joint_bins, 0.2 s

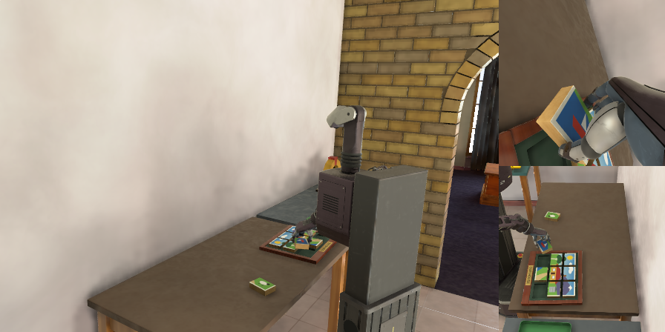R joints 83 62 -123 128 12 -37 47, 417 -153 83, 29 -14 -95, 58 82 5, 36, tips 13 6 105, 13 72 105, 5 38 52, -9 35 47, -18 35 43. Torso joints 687. Base. Camera -778 994 767, 80 -57 -21, -58 -82 3

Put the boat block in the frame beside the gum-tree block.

119 133 138 128 124 113 147 66 128 128 128 128 128 128 128 128 128 128 128 128 128 128 128 128 128 128 128
